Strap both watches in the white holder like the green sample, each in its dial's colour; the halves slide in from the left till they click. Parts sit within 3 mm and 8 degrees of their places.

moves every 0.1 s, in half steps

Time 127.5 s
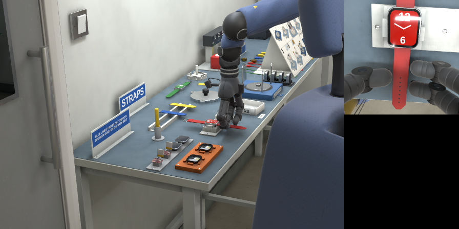C521 R542682697499600499544502590024t500475659i515521660m485521660e648562703

hold
Rt500500499
R498496499
R494482501
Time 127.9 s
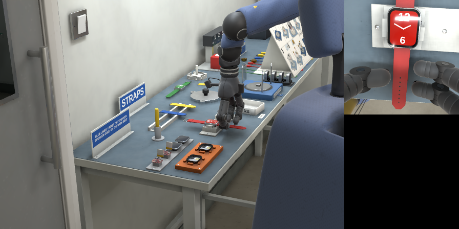C521 R542682697499600499544502590028t500474658i515525660m485525661e648562703

R486464504500502500500
R470458514501520498500
R453462526501542498500
R437472536501562498500e446500502
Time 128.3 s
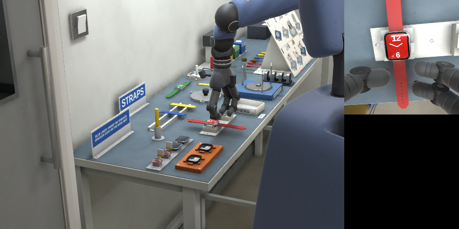C521 R535674702499600499561501579028t500474658i515525660m485525661e644559702

R430480543501576498500e439506504
R430486546501584498500e435514509
R435492547503588500500e437522513
R437494544503590500500e440524513
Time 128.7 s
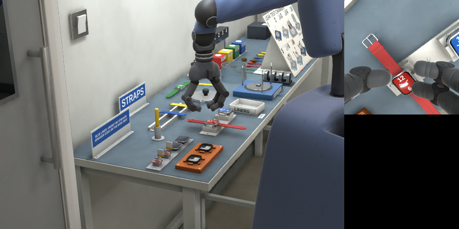C521 R521672712500600499595500530028t500474658i515525660m485525661e631561703

R439496543503590500500e439528511
R439498543501590498500e434510498
R439500543501592498500e431504492
R440498541503592500500e434514498
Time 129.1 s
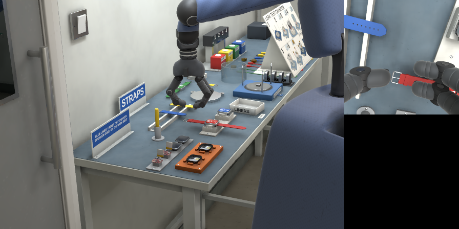C521 R508672722500600499594499465028t500474658i515525660m485525661e617563703

R441500540503592500500e436518499
R441500540503590500500e434514492
R440498538503592500500e431522495
R437500536503592500500e430522491
